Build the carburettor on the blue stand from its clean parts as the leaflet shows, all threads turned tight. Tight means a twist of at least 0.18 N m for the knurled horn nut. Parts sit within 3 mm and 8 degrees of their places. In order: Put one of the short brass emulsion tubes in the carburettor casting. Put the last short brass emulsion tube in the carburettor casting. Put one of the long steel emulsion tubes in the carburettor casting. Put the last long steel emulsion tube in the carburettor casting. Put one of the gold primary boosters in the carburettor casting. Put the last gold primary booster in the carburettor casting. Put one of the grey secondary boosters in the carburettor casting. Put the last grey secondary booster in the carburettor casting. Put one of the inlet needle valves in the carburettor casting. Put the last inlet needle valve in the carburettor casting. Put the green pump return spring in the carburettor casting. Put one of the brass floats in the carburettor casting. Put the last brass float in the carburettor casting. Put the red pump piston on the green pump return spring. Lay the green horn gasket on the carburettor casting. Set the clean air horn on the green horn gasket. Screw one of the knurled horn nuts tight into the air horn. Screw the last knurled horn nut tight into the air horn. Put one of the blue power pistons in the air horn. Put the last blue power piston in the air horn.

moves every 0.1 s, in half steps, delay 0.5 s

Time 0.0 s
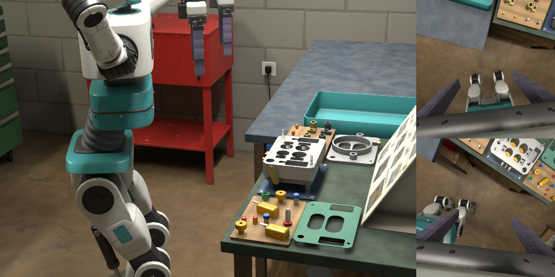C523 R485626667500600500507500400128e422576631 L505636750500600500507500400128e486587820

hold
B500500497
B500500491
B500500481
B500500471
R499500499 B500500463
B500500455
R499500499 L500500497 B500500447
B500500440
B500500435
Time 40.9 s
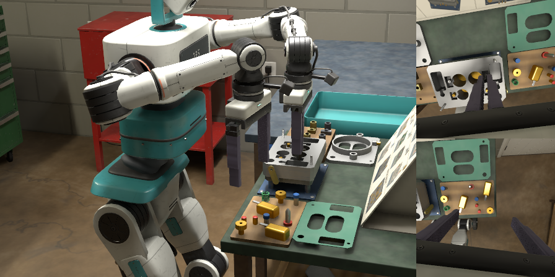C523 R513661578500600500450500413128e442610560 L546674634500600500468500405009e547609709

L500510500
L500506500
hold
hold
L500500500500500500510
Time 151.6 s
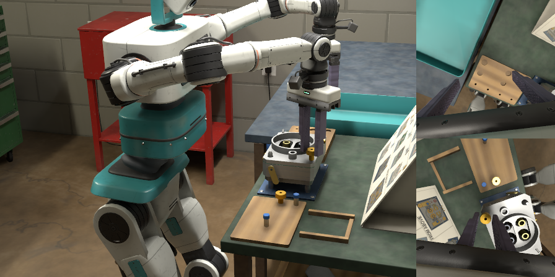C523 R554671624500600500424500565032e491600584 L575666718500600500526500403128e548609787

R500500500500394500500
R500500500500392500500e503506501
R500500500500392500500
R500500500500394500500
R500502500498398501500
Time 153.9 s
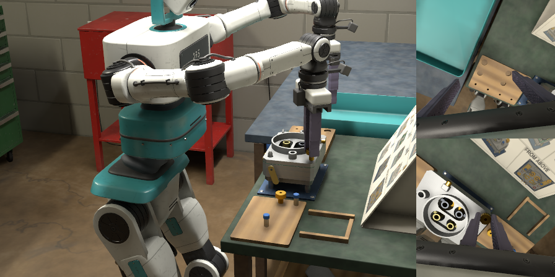C523 R554671624500600500519500402025e492609582 L575666718500600500526500403128e548609787

R500500500500602500500e500486504
R500500500500602500500
R500498500500602500500
R500498500500602500500
R500498500500602500500e497484504
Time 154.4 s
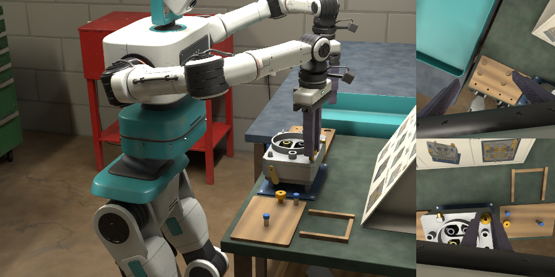C523 R554671624500600500441500419025e491606583 L575666718500600500526500403128e548609787

R500498500500602500500
R500498500500602500500
R500498500500602500500
R501498502500602500500e496482506
R501498502502602499500
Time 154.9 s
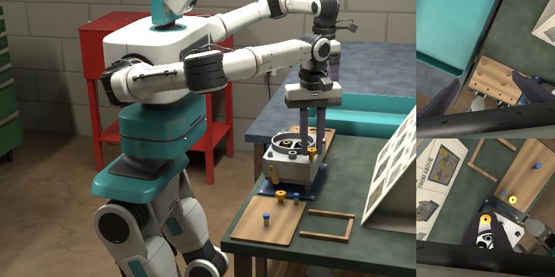C523 R554671624500600500400500504025e491603583 L575666718500600500526500403128e548609787

R500498500502602499500
R500498500500602500500
R500498500500602500500e497480508
R500498500500602500500
R500498500500602500500
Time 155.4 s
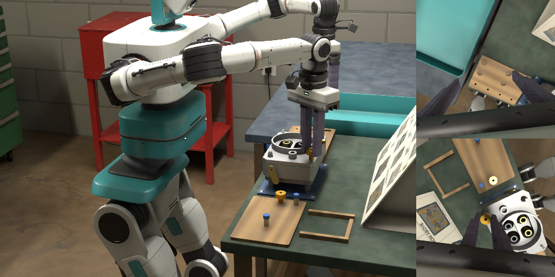C523 R554671624500600500448500585025e491599585 L575666718500600500526500403128e548609787

R500498500500602500500
R500498500500602500500e497478513
R500498500500602500500
R500498500500602500500
R500498500500602500500
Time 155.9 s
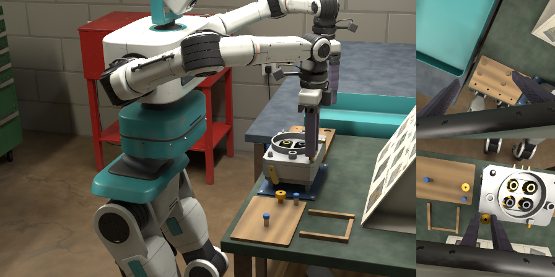C523 R554671624500600500542500591025e490595586 L575666718500600500526500403128e548609787

R500498500500602500500
R500498500500602500500e496474518
R500498500500596500510
R500498500500560500507
hold
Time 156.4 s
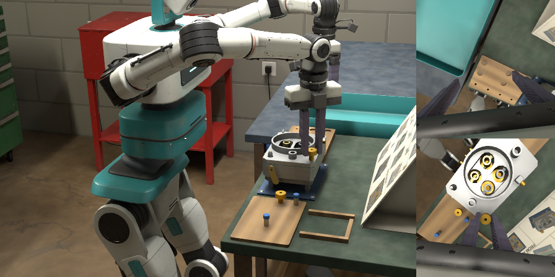C523 R554671624500600500599500516025e489590589 L575666718500600500526500403128e548609787

hold
R500500500500492500500
R500500500500454500500
R500500500500414500500
R500500500500396500500
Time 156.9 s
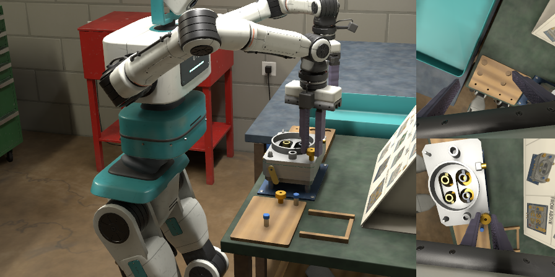C523 R554671624500600500583500444028e488585593 L575666718500600500526500403128e548609787

R500502500500392500500
R500502500500392500500
R500500500500394500500
R500500500499394498500e502514490
R500500500499392498500
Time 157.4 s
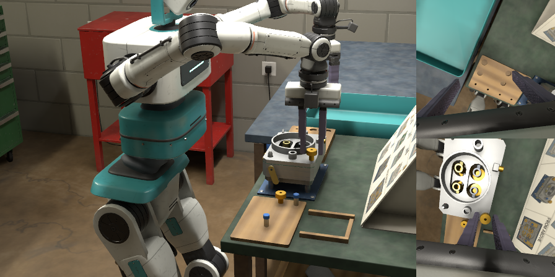C523 R554671624500600500599500485032e489587591 L575666718500600500526500403128e548609787

R500500500500392500500
R500500500500394500500
R500500500500394500500
R498500501500392500500e503512496
R500500500500392500500
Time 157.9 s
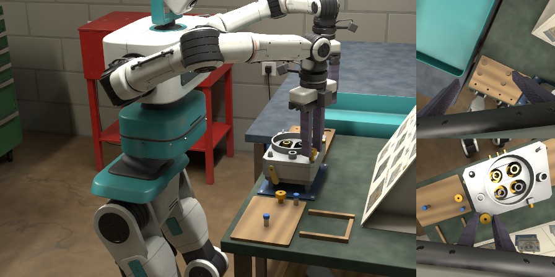C523 R554671624500600500564500577032e489593587 L575666718500600500526500403128e548609787

R500500500500394500500
R500500500500394500500
R500500500500392500500
R500502500500392500500e504510498
R500500500500394500500
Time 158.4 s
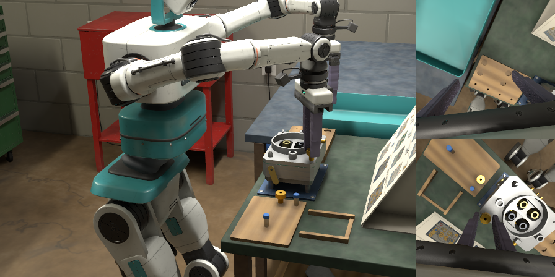C523 R554671624500600500466500594032e490598585 L575666718500600500526500403128e548609787

R500500500500394500500
R500500500500392500500
R500500500500392500500
R500500500498394501500
R500500500500394500500e503504501
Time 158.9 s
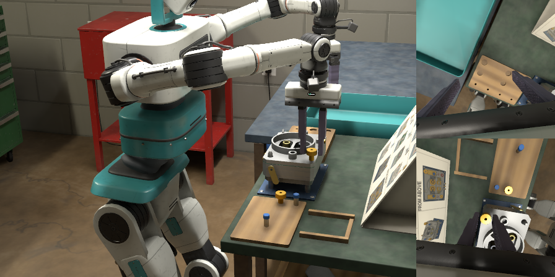C523 R554671624500600500402500520032e491602584 L575666718500600500526500403128e548609787

R500500500500392500500
R500500500500392500500
R500502500500398500500
R500500500500424500500
R500502500500452500500
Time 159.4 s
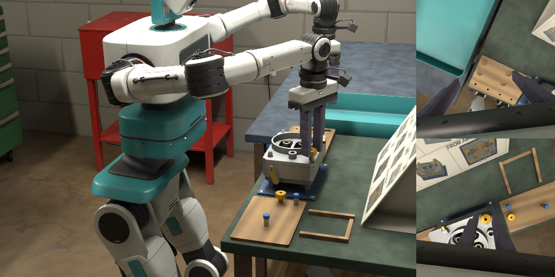C523 R554671624500600500432500426032e492606583 L575666718500600500526500403128e548609787

R500500500499478498500
R500500500500494500500
hold
R500500500500500500468
hold
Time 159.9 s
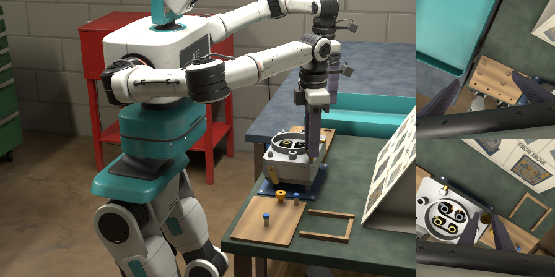C523 R554671624500600500513500401032e492608582 L575666718500600500526500403128e548609787

hold
hold
hold
hold
R500500500500544500500
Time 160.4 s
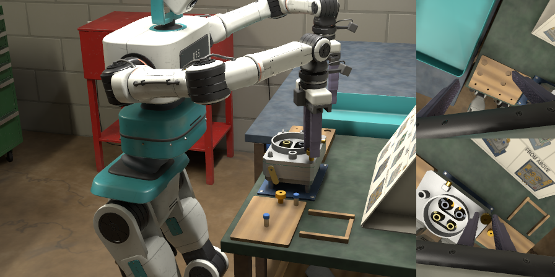C523 R554671624500600500519500402032e492609582 L575666718500600500526500403128e548609787

R500500500500588500500e499488503
R500500500500602500500
R500500500500602500500
R500500500500602500500
R500500500500602500500e497484504
R500500500500602500500
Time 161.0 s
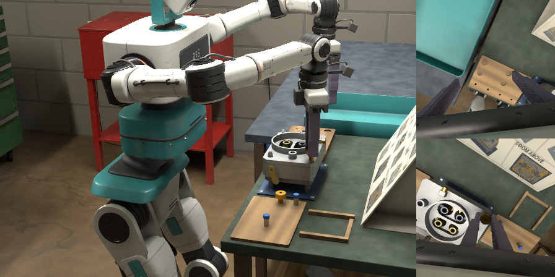C523 R554671624500600500496500400025e492609582 L575666718500600500526500403128e548609787

R500500500500602500500
R501500502500602500500
R501500502500602500500
R501500502500602500500e498484505
R501500502500602500500
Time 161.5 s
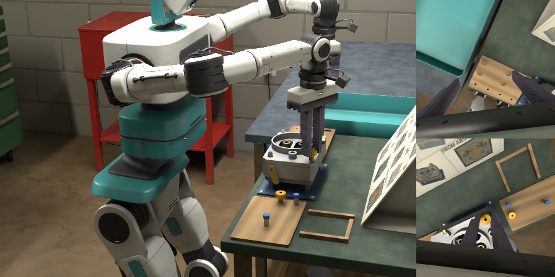C523 R554671624500600500415500448025e491605583 L575666718500600500526500403128e548609787

R501500502500602500500
R501500502500602500500
R501500502502602499500e498484505
R501500502502602499500
R501500502500602500500
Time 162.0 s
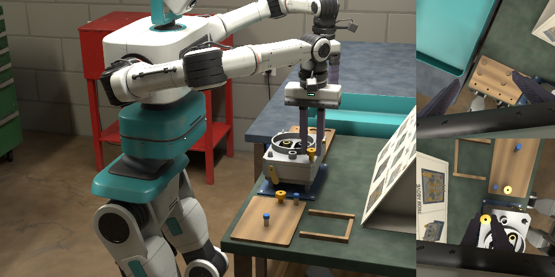C523 R554671624500600500409500542025e491602584 L575666718500600500526500403128e548609787

R501500502500602500500
R501500502500602500500e495480507
R501500502500602500500
R502500499500602500500
R502500499500602500500
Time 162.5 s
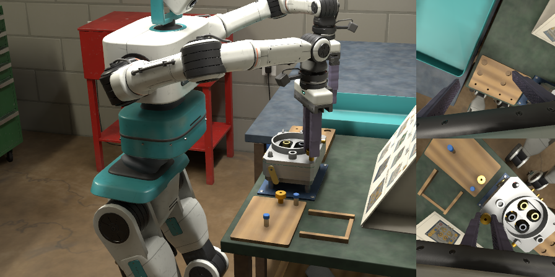C523 R554671624500600500484500599025e490598585 L575666718500600500526500403128e548609787

R502500499500602500500e497478511
R500500500500602500500
R500498500500602500500
R500498500500602500500
R500498500500602500500
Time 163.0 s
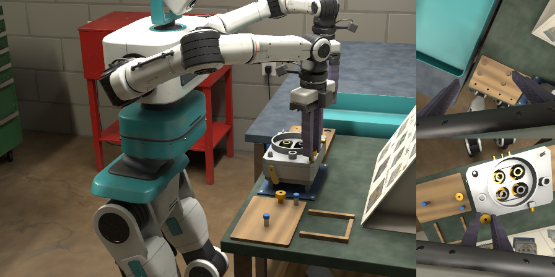C523 R554671624500600500573500568025e490594587 L575666718500600500526500403128e548609787

R500498500500596500510
R500498500500558500507
R500498500500520500500
hold
R500500500500492500500
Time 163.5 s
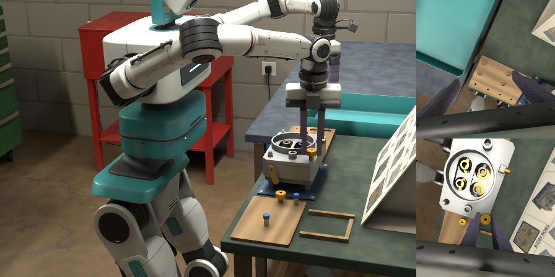C523 R554671624500600500597500477025e489588590 L575666718500600500526500403128e548609787

R500502500500452500500
R500502500500412500500e502514490
R500500500500396500500
R500500500500394500500
R500500500500394500500
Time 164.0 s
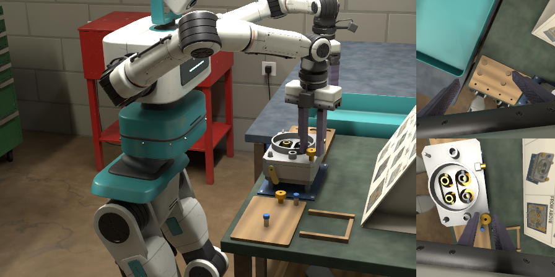C523 R554671624500600500583500444032e489586592 L575666718500600500526500403128e548609787

R499500498499392498500
R500500500499392498500
R500500500500394500500
R500500500500394500500e502512495
R500502500500392500500
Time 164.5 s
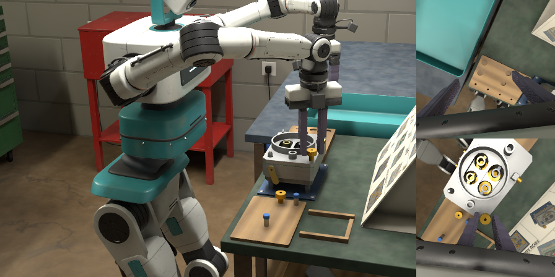C523 R554671624500600500597500526032e489590589 L575666718500600500526500403128e548609787

R500500500500392500500
R500500500500394500500
R500500500500394500500
R500500500500394500500
R500500500500392500500e504510498
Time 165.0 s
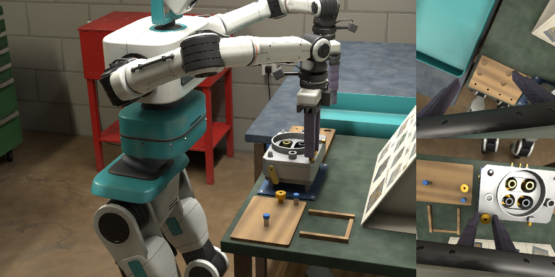C523 R554671624500600500527500596032e490595586 L575666718500600500526500403128e548609787

R500500500500392500500
R500500500500394500500
R500500500500394500500
R500500500500392500500
R500500500500392500500e502508499
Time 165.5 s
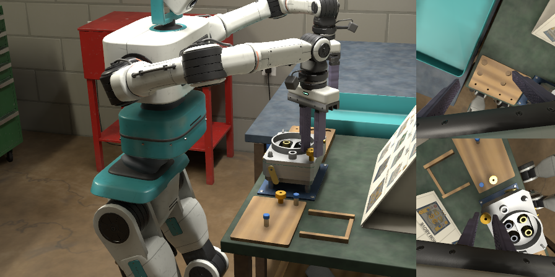C523 R554671624500600500432500573032e490600584 L575666718500600500526500403128e548609787

R500502500500394500500
R500500500500394500500
R500500500498392501500
R500500500500392500500
R500500500500394500500e502506499
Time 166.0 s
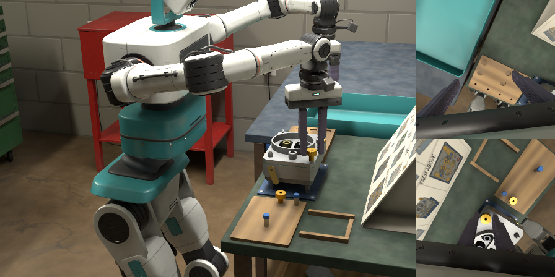C523 R554671624500600500402500479032e491604583 L575666718500600500526500403128e548609787

R500500500500398500500
R500502500500422500500
R500502500500452500500
R500500500500478500500
hold
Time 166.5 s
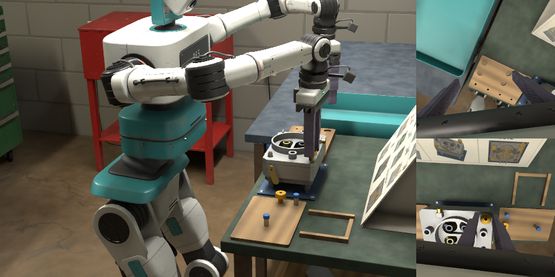C523 R554671624500600500468500405032e492608582 L575666718500600500526500403128e548609787

hold
R500500500500500500468
hold
hold
hold
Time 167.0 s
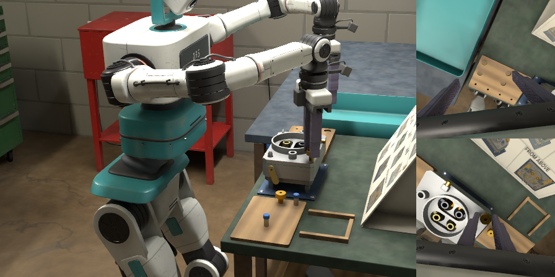C523 R554671624500600500519500402032e492609582 L575666718500600500526500403128e548609787

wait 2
R500500500500544500500
R500500500500588500500
R500500500500602500500e496484502
R500500500500602500500
R500500500500602500500
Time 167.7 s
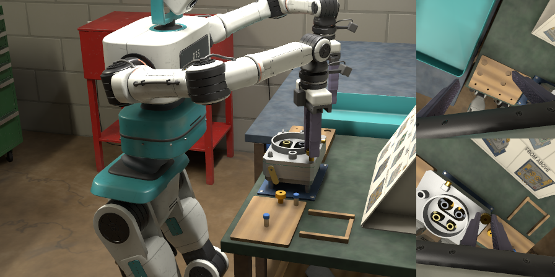C523 R554671624500600500519500402025e492609582 L575666718500600500526500403128e548609787

R500500500500602500500
R500500500500602500500
R500500500500602500500
R500500500500602500500e498482505
R501500502500602500500
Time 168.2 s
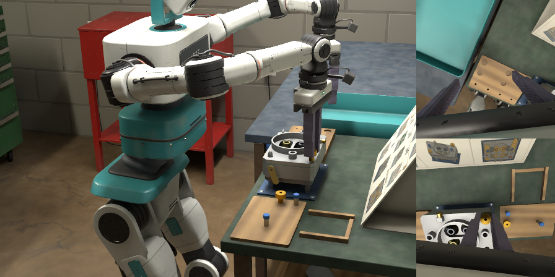C523 R554671624500600500441500419025e492607583 L575666718500600500526500403128e548609787

R501500502500602500500
R501500502500602500500
R501500502500602500500
R501500502500602500500e498484505
R501500502500602500500
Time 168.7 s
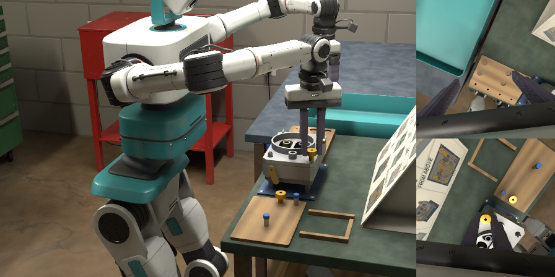C523 R554671624500600500400500504025e491604583 L575666718500600500526500403128e548609787

R501500502500602500500
R501500502500602500500
R501500502500602500500e497480508
R501500502502602499500
R501498502502602499500
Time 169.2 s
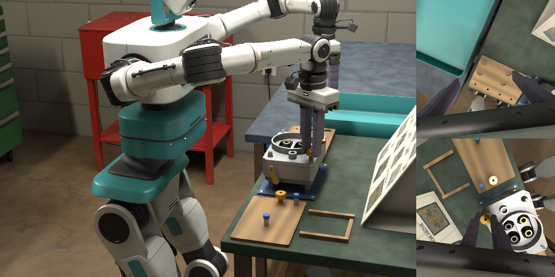C523 R554671624500600500448500585025e490600584 L575666718500600500526500403128e548609787

R500498500500602500500
R500498500500602500500e497480511
R500498500500602500500
R500498500500602500500
R500498500500602500500
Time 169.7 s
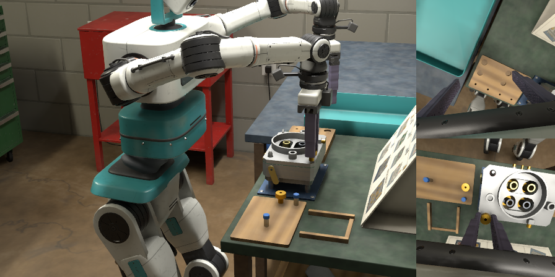C523 R554671624500600500542500591025e490596586 L575666718500600500526500403128e548609787

R500498500500602500500
R500498500500602500500e497474515
R500498500500596500510
R500498500500558500507
R500498500500520500500
